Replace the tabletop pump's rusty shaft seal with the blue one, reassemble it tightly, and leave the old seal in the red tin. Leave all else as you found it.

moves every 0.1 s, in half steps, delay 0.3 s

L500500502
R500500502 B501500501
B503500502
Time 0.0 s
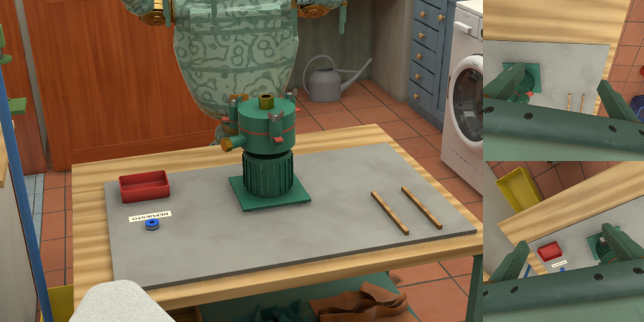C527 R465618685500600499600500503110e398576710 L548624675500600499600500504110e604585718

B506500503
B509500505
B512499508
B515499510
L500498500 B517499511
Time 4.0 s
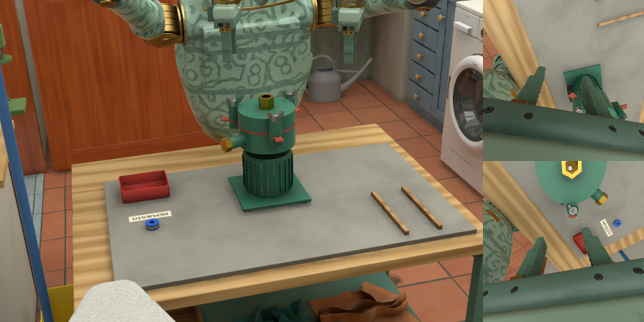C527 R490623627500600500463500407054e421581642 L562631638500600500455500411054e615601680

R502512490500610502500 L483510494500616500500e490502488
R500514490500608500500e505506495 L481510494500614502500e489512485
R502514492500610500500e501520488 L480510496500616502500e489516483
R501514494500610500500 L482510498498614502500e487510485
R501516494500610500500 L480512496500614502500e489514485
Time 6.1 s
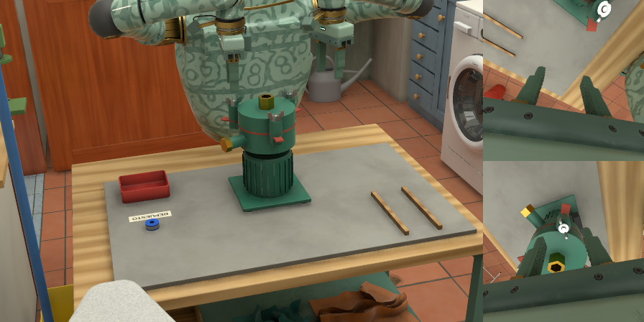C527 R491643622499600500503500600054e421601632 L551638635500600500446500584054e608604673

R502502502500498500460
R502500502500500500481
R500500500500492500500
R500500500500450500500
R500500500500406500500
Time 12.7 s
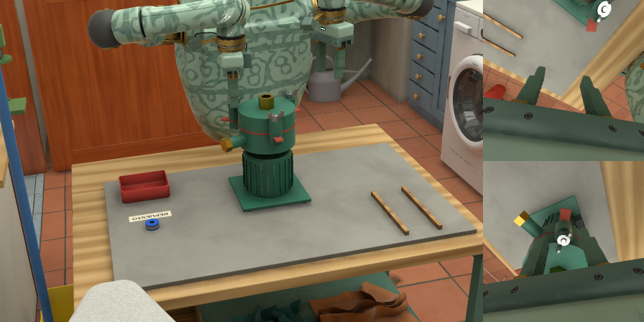C527 R491649622500600500505500600048e420604632 L551638635500600500446500584054e608604673

hold
R500498500500490500500
R500498500500450500500
R500498500500406500500
R500498500500384500500
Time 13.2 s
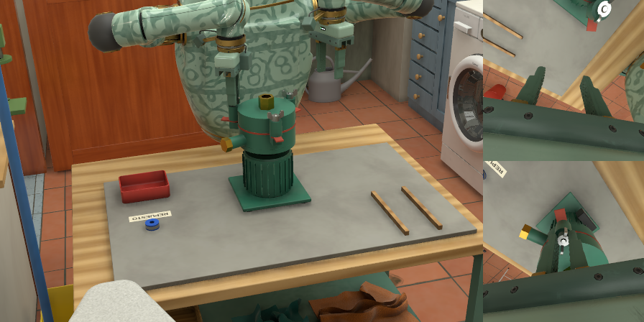C527 R491649622500600500529500596016e420605632 L551638635500600500446500584054e608604673

R500498500500382500500
R500498500500380500500
R500498500500380500500
R500498500500380500500
R500498500500380500500
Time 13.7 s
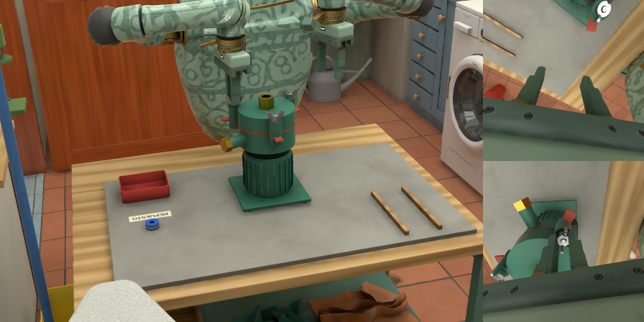C527 R491649622500600500442500582016e420600633 L551638635500600500446500584054e608604673

R500498500500382500500
R500498500500380500500
R500498500500380500500
R500498500500382500500
R500498500500380500500
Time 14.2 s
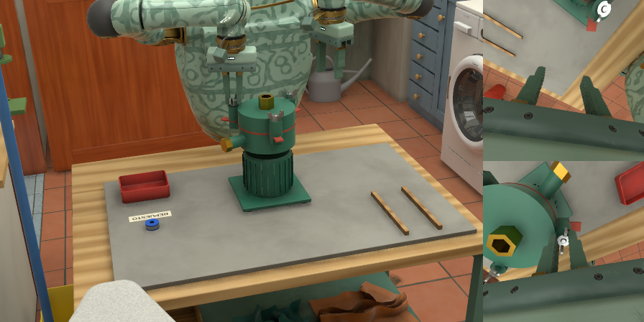C527 R491649622500600500401500484016e420596634 L551638635500600500446500584054e608604673

R500498500500380500500
R500498500502380500500
R500498500502380500500
R500498500500380498500
R500498500500380498500
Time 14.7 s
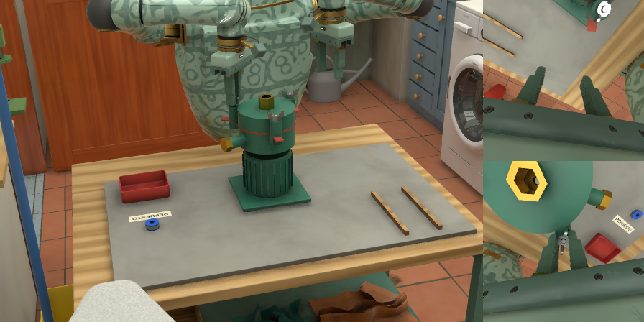C527 R491649622500600499471499404016e421593635 L551638635500600500446500584054e608604673

R500498500500380500500
R500498500500382500500
R500498500500382500500
R500498500500380500500
R500498500500380500500
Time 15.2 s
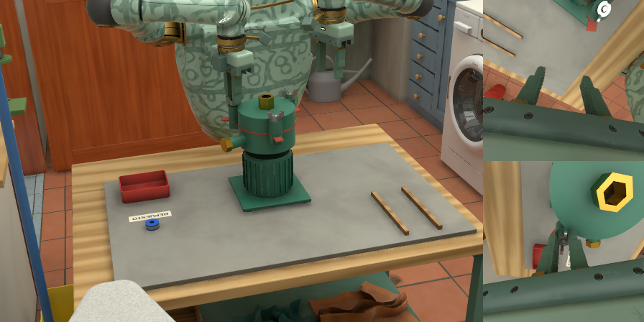C527 R491649622500600499574500433016e420591636 L551638635500600500446500584054e608604673

R500498500500384500500
R500498500500398500500
R500498500500416500500
R500498500502452500500
hold
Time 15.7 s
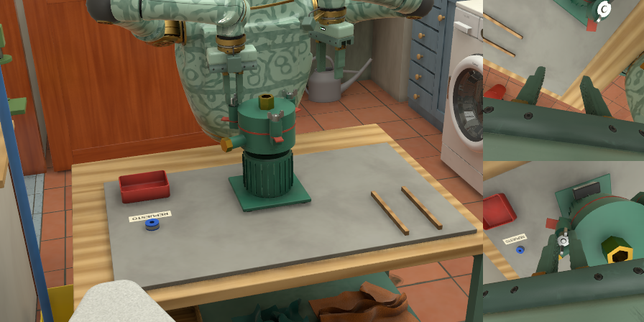C527 R491648622500600499597500525016e421589637 L551638635500600500446500584054e608604673

R500498500500498500500
hold
R500498500500500500532
hold
hold
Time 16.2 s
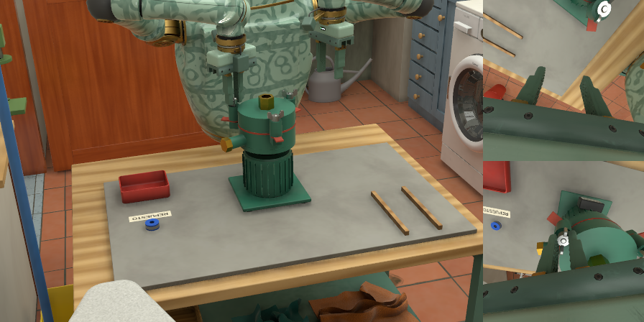C527 R491648622500600500580500560016e421589637 L551638635500600500446500584054e608604673

hold
R500500502500510500500
R500500502500550500500
R500498502500594500500
R500498502500614500500
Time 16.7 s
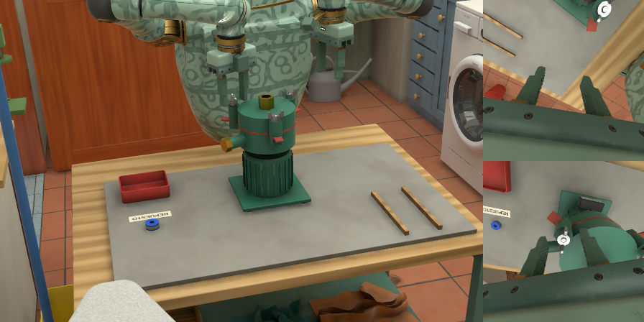C527 R491648622500600500581500558048e421589637 L551638635500600500446500584054e608604673

R500500502498620500500e500500500
R500500500498620502500
R500498500500620500500
R500500502500618500500
R500500502500618500500
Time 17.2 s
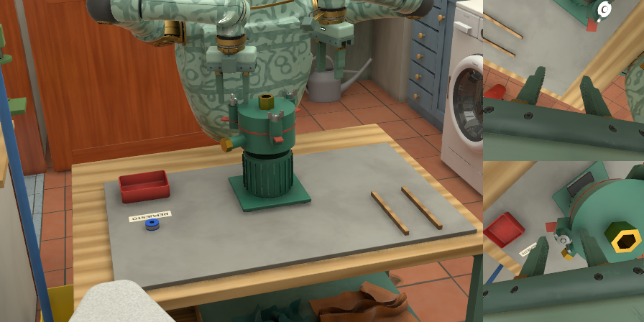C527 R491648622500600499593500462048e421589637 L551638635500600500446500584054e608604673

R500500502500620500500
R500498500500620500500
R500498500500620500500
R498500502500620502500
R500500502498620502500
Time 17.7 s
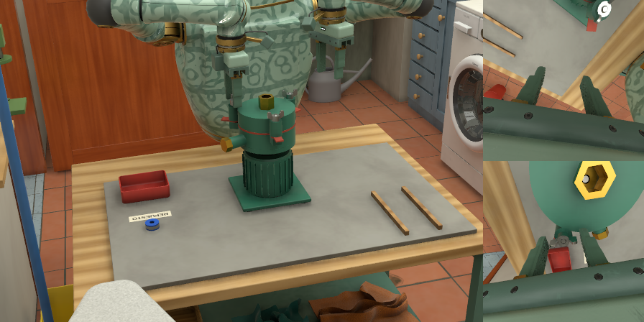C527 R491648622500600500518500402048e420592636 L551638635500600500446500584054e608604673

R500498502498618500500
R500498502500618500500
R500500502500620500500
R500500500500618502500
R500500500500620500500
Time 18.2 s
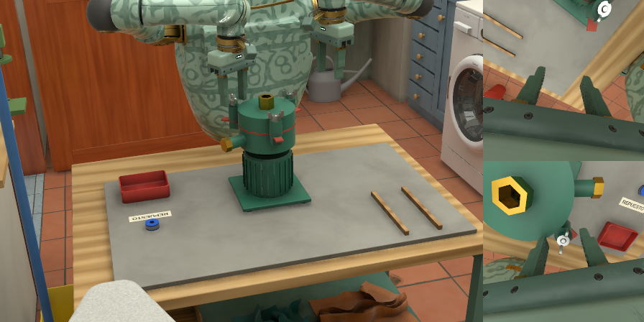C527 R491648622500600500413500450048e420595635 L551638635500600500446500584054e608604673

R502500502500620500500
R500498502500620500500
R500498502500618502500
R500498502500614502500
R500500502500590500500
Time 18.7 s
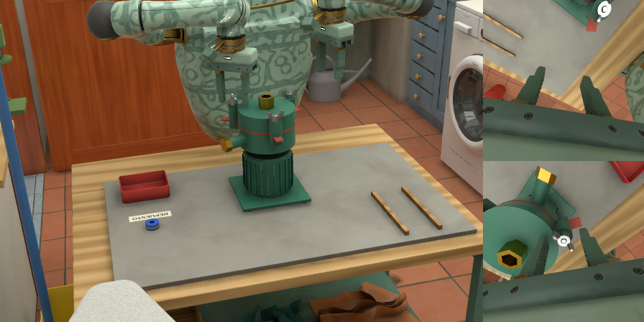C527 R491648622500600500417500556048e420599633 L551638635500600500446500584054e608604673

R500500500500562500460
R500500500500532500460
R502498500500510500490
R500498500500500500490
R500498500500492500490
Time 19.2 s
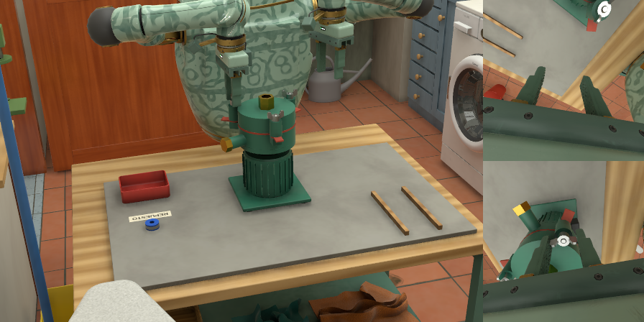C527 R491648622500600500475500597037e420602632 L551638635500600500446500584054e608604673

R500498500500450500500
R500498500500404500500
R500498500500384500500
R500498500500382500500
R500498502500382500500
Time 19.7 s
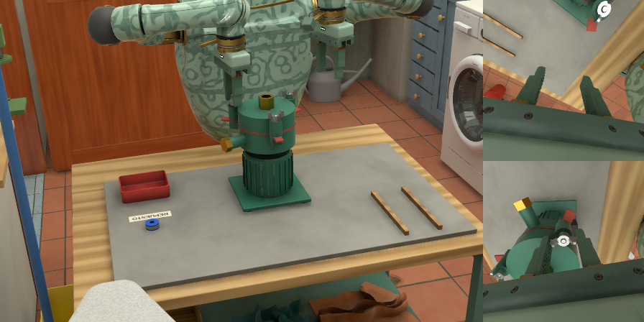C527 R491648622500600500442500582037e420600633 L551638635500600500446500584054e608604673

R500498502500380498500
R500498502500380498500
R500498502500380500500
R500498502500380500500
R500498502500380498500
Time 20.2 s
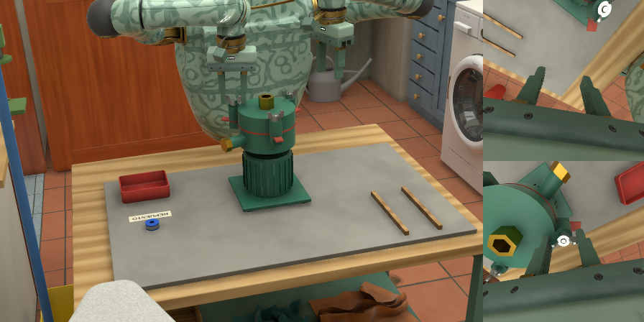C527 R491648622500600500401500485037e420596634 L551638635500600500446500584054e608604673

R500498502500380498500
R500498502502380500500
R500498500502380500500
R500498500502382498500
R500498500502382498500
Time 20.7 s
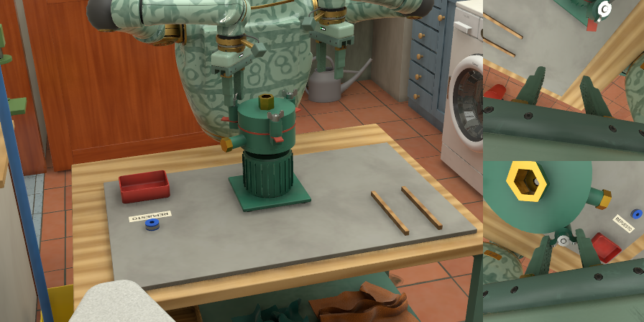C527 R491648622499600499471499404037e421593635 L551638635500600500446500584054e608604673

R498498500502380500500
R498498500500378500500
R498498500502380500500
R500498500502380500500
R500498500500380500500
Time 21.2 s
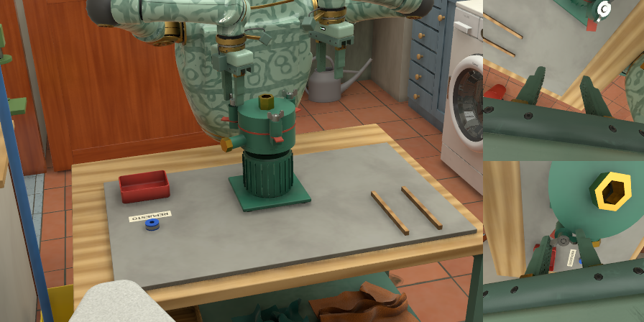C527 R491648622500600499573499432037e420591636 L551638635500600500446500584054e608604673

R500498500500380500500
R500498500500384500500
R500498500500410500500
R500498500500438500500
R500498500500468500500
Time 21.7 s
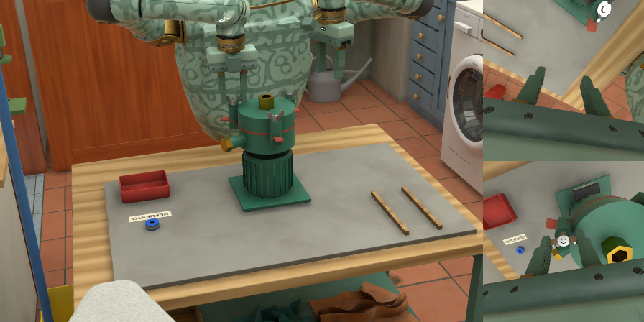C527 R491648622500600500594500534037e420589637 L551638635500600500446500584054e608604673

hold
hold
R500498500500500500511
hold
hold
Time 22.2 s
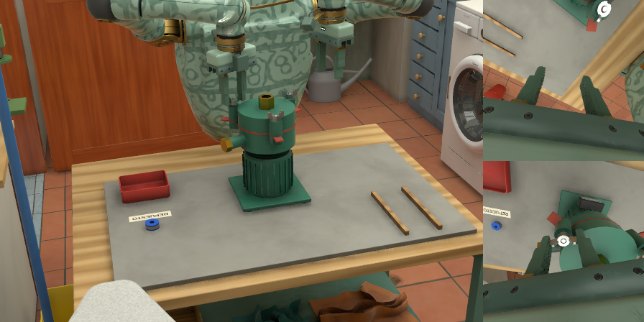C527 R491648622500600500580500560037e421589637 L551638635500600500446500584054e608604673

hold
R500500502500510500500
R500500502500548500500
R500500502500590500500e500500500
R500500500500610500500
